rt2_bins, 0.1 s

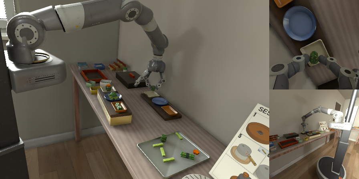R 753 -65 97, 0 0 -100, -63 78 0, 20, tips 0 -23 176, 30 113 166, 0 20 178, -30 112 167. Base. Camera -198 -781 580, 67 62 -40, 70 -70 9

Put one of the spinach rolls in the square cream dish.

0 128 128 121 128 128 128 247 128 128 128 128 128 128 128 128 128 128 128 128 128 128 128
